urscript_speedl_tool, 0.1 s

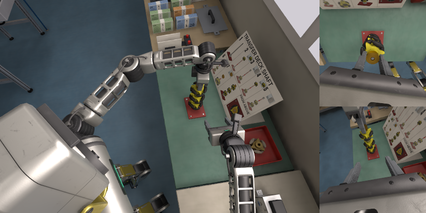R 173 677 260, -8 65 76, 99 0 11, 71. L 131 716 465, 0 100 0, -10 0 -100, 35. Base. Camera 958, -7 89 45, 100 8 0

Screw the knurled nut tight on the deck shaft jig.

speedl(in_tool([0.000, 0.000, 0.000, 0.00, 0.00, 0.00]), a=5) # right
rq_move(90) # right
speedl(in_tool([0.000, 0.000, 0.000, 0.00, 0.01, 1.97]), a=5) # left
rq_move(198) # left
set_base([0.000, 0.000, 0.00])
